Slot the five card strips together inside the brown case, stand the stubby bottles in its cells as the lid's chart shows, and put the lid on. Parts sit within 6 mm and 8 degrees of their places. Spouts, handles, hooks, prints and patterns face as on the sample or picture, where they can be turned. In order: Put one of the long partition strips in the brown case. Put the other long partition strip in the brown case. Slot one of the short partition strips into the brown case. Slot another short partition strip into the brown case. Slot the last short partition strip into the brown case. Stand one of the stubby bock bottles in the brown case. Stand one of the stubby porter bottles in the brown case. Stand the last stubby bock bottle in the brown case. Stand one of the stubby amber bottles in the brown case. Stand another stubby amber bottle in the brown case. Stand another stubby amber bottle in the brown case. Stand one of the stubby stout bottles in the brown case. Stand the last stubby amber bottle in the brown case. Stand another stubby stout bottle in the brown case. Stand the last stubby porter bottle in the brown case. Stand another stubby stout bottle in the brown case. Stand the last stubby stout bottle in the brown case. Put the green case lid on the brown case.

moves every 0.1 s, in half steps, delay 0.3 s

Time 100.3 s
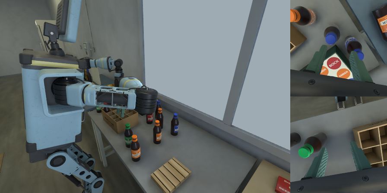C525 R456622441486599490440500580047e498564381 L431615571490599502522500598047e360558567

R523504469
R512502487
hold
R500500500
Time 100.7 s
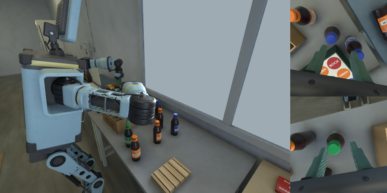C525 R465623427485598489439500580047e495562360 L431615570490599502522500598047e360558567

hold
R500502500
R501508498
R503516497
R503528495e499504498
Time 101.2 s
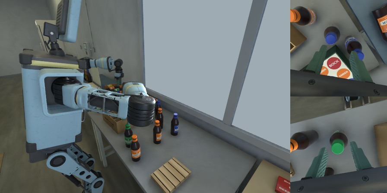C525 R466623426485598489440500580047e494562358 L431615571490599502522500598047e360558567

R503538497
R502532499
R500522500
R500512500
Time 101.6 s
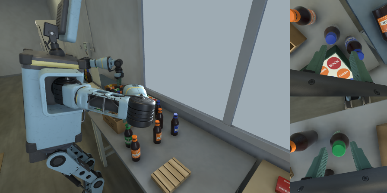C525 R467628425485598488439500580047e494563358 L431615570490599502522500598047e360558567

R500504500
hold
R500498500500500500460
R500500500500500500460
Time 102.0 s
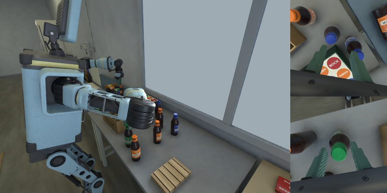C525 R467632425485598489440500580047e494565358 L431615571490599502522500598047e360558567

R500500500500500500463
hold
R500498500
R500488500
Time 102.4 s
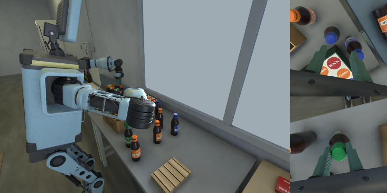C525 R467632425485598489440500580029e494565358 L431615571490599502522500598047e360558567

R500472500
R499444504
R496420507
R489406518
R479404532e515458537
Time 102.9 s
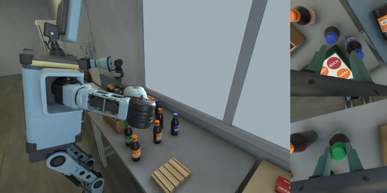C525 R467628425485598488440500580029e494564357 L431615571490599502522500598047e360558567

R468414549e520460563
R459428566e520466586
R450450578e517478604
R446468585e511482613
